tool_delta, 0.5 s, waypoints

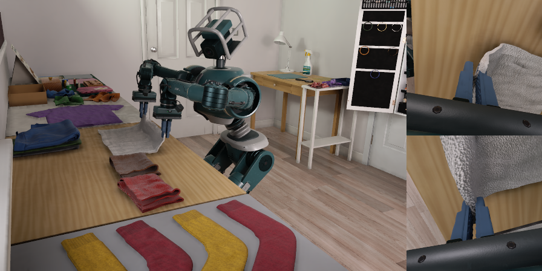R -300 468 1808, -11 99 -4, -90 -11 -41, 6. L -156 471 1491, -10 99 -7, -90 -12 -42, 6. Base. Camera 1337, 0 30 95, 100 -1 0

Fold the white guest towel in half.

R498528472504501500501 L498527472504500499501 B500500500
